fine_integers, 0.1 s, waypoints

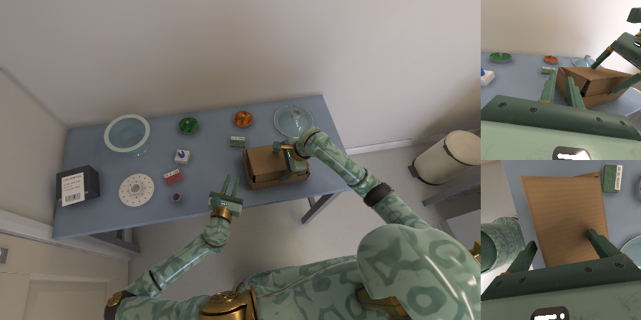R 519 -10 103, 14 35 -93, 99 -1 14, 99. L 480 170 131, 90 -41 -14, -41 -91 -1, 20. Base. Camera 148 210 945, 44 -9 -89, -18 -98 1
51863,-1000,10330,-20722,-20944,-5236,9914,48035,17035,13081,21371,-4681,18535,2029,0,0,0

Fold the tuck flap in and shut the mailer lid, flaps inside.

51032,-1006,10121,-20591,-20518,-4200,10359,48027,17017,13080,21374,-4682,18537,2029,-23,-71,0
